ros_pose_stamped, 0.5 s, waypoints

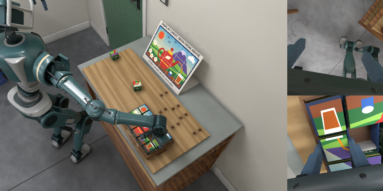R 143 -805 870, 0 0 -100, 35 94 0, 47. L 414 358 1104, 0 0 -100, 0 -100 0, 110. Base. Camera -322 -1051 2011, 48 35 -81, 59 -81 0
right_pose: {position: {x: 0.1433, y: -0.8050, z: 0.8702}, orientation: {x: 0.178, y: 0.984, z: 0.000, w: 0.001}}
right_gripper: {position: 0.0469}
left_pose: {position: {x: 0.4135, y: 0.3584, z: 1.1041}, orientation: {x: 1.000, y: 0.000, z: 0.000, w: 0.000}}
left_gripper: {position: 0.1100}
base: {forward: 0.0000, left: 0.0000, turn_left: 0.000}

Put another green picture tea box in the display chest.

right_pose: {position: {x: 0.1432, y: -0.8049, z: 0.8716}, orientation: {x: 0.178, y: 0.984, z: 0.000, w: 0.002}}
right_gripper: {position: 0.0639}
left_pose: {position: {x: 0.4136, y: 0.3581, z: 1.1042}, orientation: {x: 1.000, y: 0.000, z: 0.000, w: 0.000}}
base: {forward: 0.0000, left: -0.0002, turn_left: 0.000}
